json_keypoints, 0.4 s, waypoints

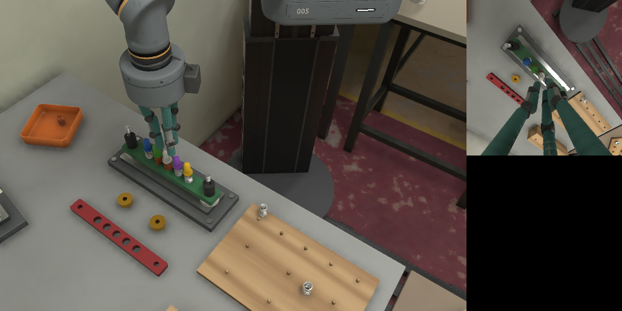R 409 -299 135, 0 1 -100, -79 62 0, 17. Base. Camera 940 -192 737, -64 2 -77, 3 100 0
{"arm": {"points": [408.6, -300.1, 255.3, 423.3, -310.8, 135.2, 394.0, -287.8, 135.4]}, "base": [0.0, 0.0, 0.000]}

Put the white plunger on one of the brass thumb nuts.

{"arm": {"points": [401.7, -309.2, 248.1, 416.0, -320.0, 128.0, 386.8, -296.9, 128.2]}, "base": [0.1, 0.1, 0.000]}
